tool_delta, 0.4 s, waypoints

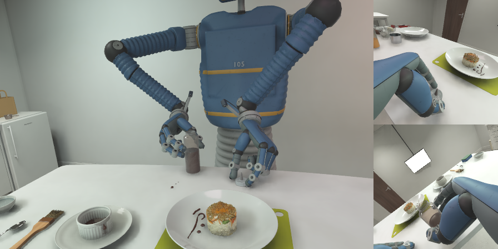R -12 347 978, 54 42 -73, -81 0 -59, 64, tips 26 30 198, 41 119 200, 11 120 199, -18 65 107. L 165 422 845, -48 81 -34, -58 0 81, 26, tips 28 -38 198, 28 -111 200, 11 -70 120, -18 -65 107. Camera 447, -2 25 97, 100 7 0

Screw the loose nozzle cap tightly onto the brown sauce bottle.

R500500500500500500489t500506500i500494500m500494500r500500500 L498499502501500500480t498493500i500508500m500500500r500499499
